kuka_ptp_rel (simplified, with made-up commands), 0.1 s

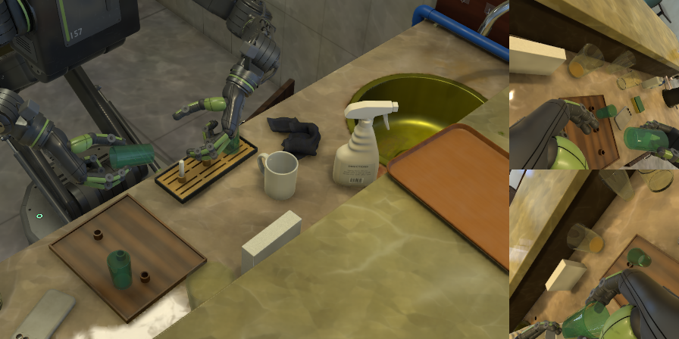R joints 107 77 -99 111 -82 41 -66, 526 -246 238, 34 91 -24, 65 -41 -64, 35, tips 15 19 124, 24 69 125, 7 70 125, -10 43 56, -22 42 51. L joints 74 13 -54 69 98 -65 68, 551 -105 226, -47 -84 -26, -81 29 51, 63, tips 15 -8 125, 24 -86 125, 7 -86 125, -10 -41 65, -22 -39 60. Torso joints 259. Base. Camera 1336 -747 1153, -48 51 -71, 71 70 2

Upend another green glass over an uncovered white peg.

R: PTP_REL {A1 -1.04, A2 0.58, A3 -0.12, A4 1.03, A5 -0.37, A6 -3.35, A7 2.15}
R: GRIP(20.3)
L: PTP_REL {A1 -0.73, A2 -1.33, A3 0.88, A4 -1.23, A5 0.73, A6 1.51, A7 1.44}
L: GRIP(63.9)
